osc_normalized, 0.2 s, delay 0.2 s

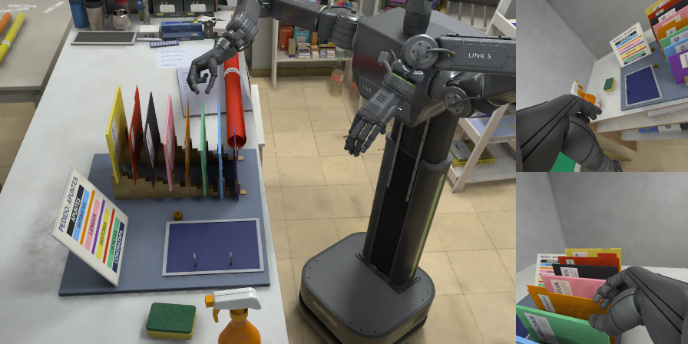R 562 -245 230, 46 57 -68, 81 -59 6, 14, tips 12 26 104, 20 53 105, 5 53 105, -9 34 55, -18 33 51. L 443 221 306, 0 0 -100, -100 0 0, 81, tips 13 10 103, 18 -89 104, 3 -90 105, -11 -90 102, -24 -88 86. Base. Camera 1166 801 990, -45 -60 -66, -80 59 1

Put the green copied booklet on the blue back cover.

[0.002, 0.000, -0.002, 0.000, 0.000, 0.000, 0.64, 0.000, 0.000, 0.000, 0.000, 0.000, 0.000, 0.000, 0.000, 0.000, 0.000, 0.000, 0.000, -0.001, 0.000, -0.007, 0.000, 0.000, 0.000, 0.000, 0.000, 0.000, -1.00, 0.000, 0.000, 0.000, 0.000, 0.000, 0.000, 0.000, 0.000, 0.000, 0.000, 0.000, 0.000, 0.000, 0.000, 0.000, 0.000, 0.000, 0.000]
